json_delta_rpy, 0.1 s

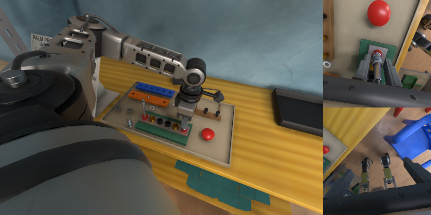R 394 -91 331, 0 0 -100, 0 -100 0, 110. L 372 293 86, 0 -1 -100, -86 -50 0, 30. Base. Head 53 45. Camera 89 65 509, 43 57 -70, 80 -60 0

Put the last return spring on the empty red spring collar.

{"left": {"position": {"x": 0.1, "y": -0.1, "z": 3.5}}}
